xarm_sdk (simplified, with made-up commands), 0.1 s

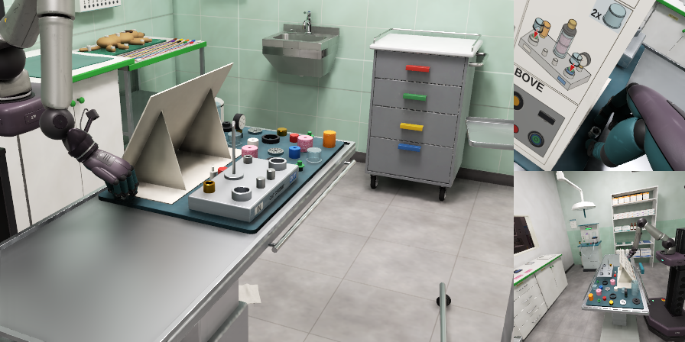R 464 -141 27, 0 28 -96, 100 0 0, 13, tips 15 27 124, 15 66 125, 6 43 74, -10 40 66, -22 39 60. Base. Camera 1135 -1361 635, -24 89 -37, 96 27 0
arm.set_servo_cartesian([463.7, -141.2, 27.0, -180.0, -16.3, 90.0])
arm.set_gripper_position(113)
arm.move_thumb(14.8, 27.0, 124.5)
arm.move_index(15.4, 66.0, 125.5)
arm.move_middle(6.3, 43.4, 74.4)
arm.move_ring(-9.7, 39.8, 65.9)
arm.move_little(-21.5, 39.0, 59.6)
base.move(0.0, 0.0, 0.0)

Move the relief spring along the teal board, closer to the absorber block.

arm.set_servo_cartesian([463.3, -141.1, 26.3, -180.0, -16.2, 90.1])
arm.set_gripper_position(99)
arm.move_thumb(14.9, 29.5, 124.5)
arm.move_index(15.4, 63.7, 125.5)
arm.move_middle(6.2, 43.3, 73.8)
arm.move_ring(-9.7, 39.8, 66.0)
arm.move_little(-21.4, 39.1, 59.6)
